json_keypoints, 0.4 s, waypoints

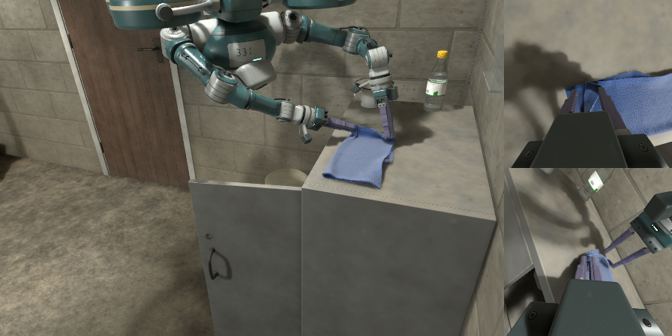R 299 281 938, 26 91 -34, 71 5 70, 4. L 394 360 943, 29 9 -95, 62 -77 12, 40. Camera 1237 -397 1435, -82 29 -49, 36 93 -7
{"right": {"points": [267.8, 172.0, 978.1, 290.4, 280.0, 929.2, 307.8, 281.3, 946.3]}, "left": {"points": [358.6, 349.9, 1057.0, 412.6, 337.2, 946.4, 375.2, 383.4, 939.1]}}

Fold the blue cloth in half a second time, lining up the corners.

{"right": {"points": [267.8, 171.9, 977.9, 292.0, 279.9, 930.6, 306.2, 281.0, 944.6]}, "left": {"points": [369.1, 339.8, 1082.2, 416.8, 334.8, 970.4, 391.9, 365.6, 965.6]}}
